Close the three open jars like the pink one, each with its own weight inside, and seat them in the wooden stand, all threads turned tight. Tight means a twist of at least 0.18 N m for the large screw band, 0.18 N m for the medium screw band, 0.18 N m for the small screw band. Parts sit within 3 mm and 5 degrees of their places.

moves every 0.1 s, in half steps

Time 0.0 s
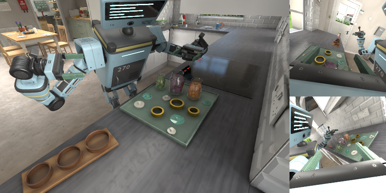C535 R433558391597508525521534408110e362619414 L552566436432506427427492567110e593599544

hold
R500494500 L500494500
R498480502e500482500 L500478502e496490494
R498462502498500498500e502464500 L498460502498500498500e492478492
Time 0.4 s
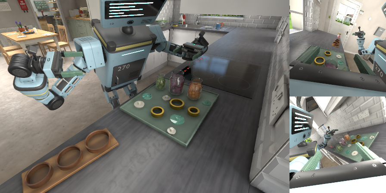C535 R433555391597507525521534408110e362617414 L552563437432506427427492568110e593599544

R500450502e500452498 L498446502e492466492
R500446502e498450496 L500446500e494462492
R498452500e498452498 L500452500e492462496
R500462500e500458504 L500462500e490464500
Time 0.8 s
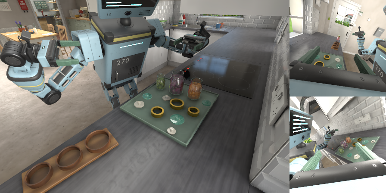C535 R433543392597507525521533408110e362606413 L551550437432506427427493568110e591590542

R500464500e500460506 L500464500e488466499
R500470498e502462510 L502472498e486468499
R502486496502500502500e501474514 L502490496502500502500e484480503
R504500496e500490510 L502504496e490496502
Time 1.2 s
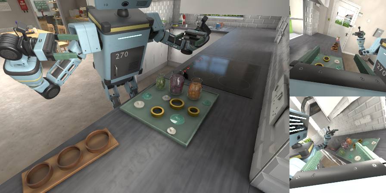C535 R433538391597507525521534408110e362599415 L552546436432506427427492568110e588584542

R502504498
hold
hold
hold
